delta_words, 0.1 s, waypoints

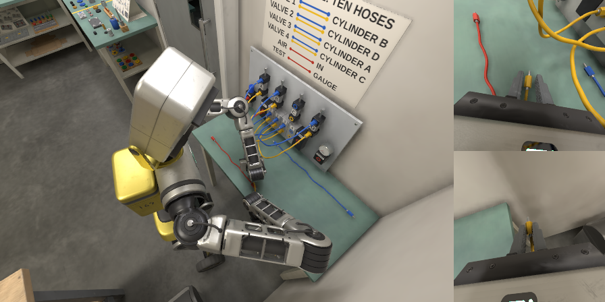R 136 902 119, 38 62 -69, -88 0 -48, 14. L 64 953 565, -10 61 78, 99 0 12, 25. Base. Camera 986, -4 84 53, 100 5 0

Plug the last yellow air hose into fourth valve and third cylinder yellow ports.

R right 0 close 14 L down 12 tipaway 0 close 1 B500500500
